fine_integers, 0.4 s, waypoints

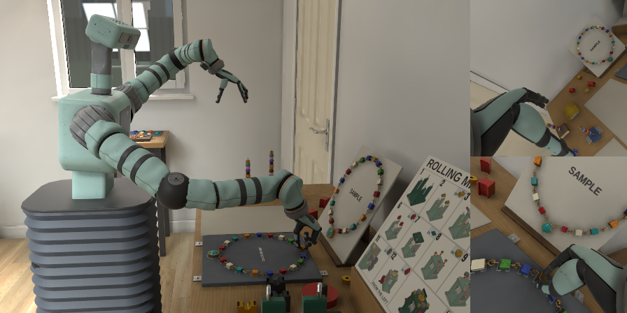R 623 -315 33, -20 15 -97, 98 0 -20, 5, tips 13 26 104, 13 50 106, 6 37 57. L 457 134 392, 0 0 -100, -100 0 0, 81, tips 13 10 103, 18 -89 104, 3 -90 105. Base. Camera 352 -1386 567, 7 97 -24, 100 -8 -1
62279,-31549,3272,-20588,-20294,524,455,1324,2646,10439,1297,5047,10589,579,3674,5730,45725,13418,39186,22209,-22189,-25,8060,1271,1033,10331,1784,-8904,10426,344,-8953,10525,0,0,0

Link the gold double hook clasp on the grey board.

62312,-31479,2903,-20141,-20790,332,275,1332,2779,10415,1317,4865,10562,537,3672,6013,45736,13406,39184,22206,-22185,-22,8060,1271,1033,10331,1784,-8904,10426,344,-8953,10525,0,0,1
